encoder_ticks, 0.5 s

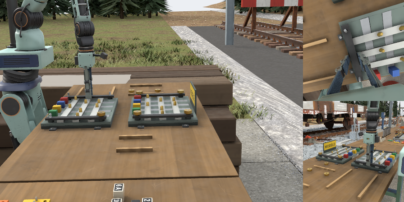R joints 21 33 -13 133 27 17 -58, 321 -188 52, 1 1 -100, -1 -100 -1, 33. Torso joints 440. Base. Camera 574 -1971 439, 1 97 -24, 100 -2 -2
2291,2424,1899,3556,2358,2239,1387,33,440,0,0,2048

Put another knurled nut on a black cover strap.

2197,2381,1831,3517,2319,2328,1482,44,440,0,0,2048
